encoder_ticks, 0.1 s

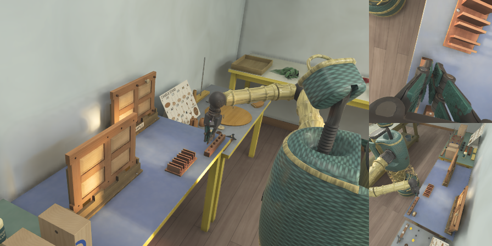R joints 123 76 57 123 93 82 -45, 594 -412 116, 8 0 -100, 100 -1 8, 6. Torso joints 528. Base. Camera 88 1049 995, 36 -81 -46, -89 -45 8
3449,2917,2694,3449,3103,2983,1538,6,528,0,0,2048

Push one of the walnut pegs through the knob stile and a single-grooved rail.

3468,2887,2710,3493,3078,2956,1613,0,528,0,0,2048
